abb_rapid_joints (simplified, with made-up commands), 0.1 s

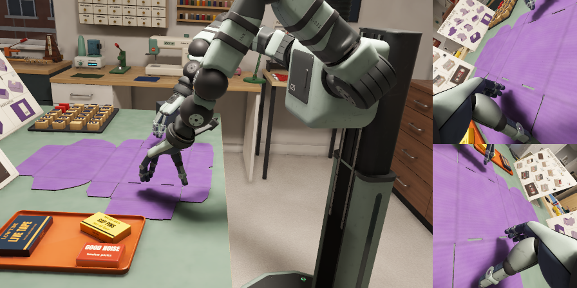R joints 114 54 57 124 44 15 -56, 456 -176 54, -6 -1 -100, 87 49 -6, 81, tips 13 -10 103, 18 89 104, 3 90 105, -11 90 102. L joints 135 -5 -7 114 -27 7 -30, 489 141 47, -7 3 -100, -83 55 8, 81, tips 12 10 103, 18 -89 104, 2 -86 106, -11 -90 102. Torso joints 712. Base. Camera 521 936 442, -17 -92 -36, -99 16 5
T_ROB_R: MoveAbsJ [113.5,54.5,57.4,123.7,43.8,15.4,-55.7], v10, fine, tool0;
T_ROB_R: g_MoveTo 80.6;
T_ROB_R: Set_thumb [12.5,-10.4,103.3];
T_ROB_R: Set_index [17.7,89.0,104.3];
T_ROB_R: Set_middle [3.3,89.6,105.3];
T_ROB_R: Set_ring [-10.5,89.9,102.2];
T_ROB_L: MoveAbsJ [134.5,-5.2,-7.4,114.4,-27.1,7.5,-29.5], v10, fine, tool0;
T_ROB_L: g_MoveTo 80.6;
T_ROB_L: Set_thumb [12.5,9.8,103.5];
T_ROB_L: Set_index [17.7,-89.0,104.3];
T_ROB_L: Set_middle [1.9,-86.0,106.3];
T_ROB_L: Set_ring [-10.6,-90.1,102.1];
Set_torso [711.6];
Set_base [0.0,0.0,0.0];

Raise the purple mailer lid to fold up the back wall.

T_ROB_R: MoveAbsJ [116.0,54.8,56.6,116.1,51.4,11.8,-47.7], v400, fine, tool0;
T_ROB_R: Set_thumb [12.5,-10.3,103.3];
T_ROB_R: Set_ring [-10.6,89.9,102.2];
T_ROB_L: MoveAbsJ [130.7,-6.3,-7.1,100.1,-20.2,-3.5,-15.1], v600, fine, tool0;
T_ROB_L: Set_thumb [12.5,10.1,103.7];
T_ROB_L: Set_middle [3.1,-88.9,105.4];
